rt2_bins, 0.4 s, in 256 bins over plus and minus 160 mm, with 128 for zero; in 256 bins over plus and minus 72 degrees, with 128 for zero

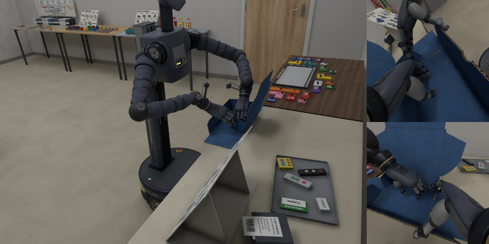R 431 -78 812, 1 58 -81, 100 1 2, 96, tips 17 -24 116, 22 112 120, 11 113 120, -16 117 117, -28 108 99. L 478 12 758, 1 0 -100, -11 99 -1, 40, tips 15 -20 124, 21 -75 125, 4 -74 125, -12 -75 121, -28 -77 110. Base. Camera 987 -1339 1543, -48 73 -48, 85 52 -6

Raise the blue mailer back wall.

0 128 128 128 128 128 128 0 128 135 131 128 123 131 128 124 130 128 125 129 128 126 130 128 128 128 128 128 128 158 129 129 128 128 128 128 128 128 128 128 128 128 128 128 128 128 128 128
